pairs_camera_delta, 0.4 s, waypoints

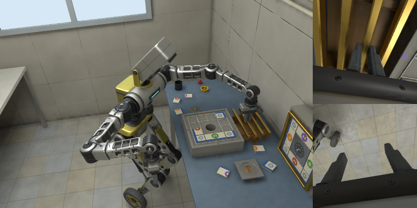R -8 331 1212, 8 79 61, 11 60 -79, 74. L 554 97 1556, 8 79 61, -99 14 -5, 13. Base. Camera 1161, -8 -79 -61

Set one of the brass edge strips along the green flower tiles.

R: position x=+0 y=+0 z=+0 | L: position x=-3 y=-11 z=-10 rotation rx=+0.1 ry=+0.8 rz=+0.7 grip=-13 | base forward=+0 left=+0 turn_left=+0.0
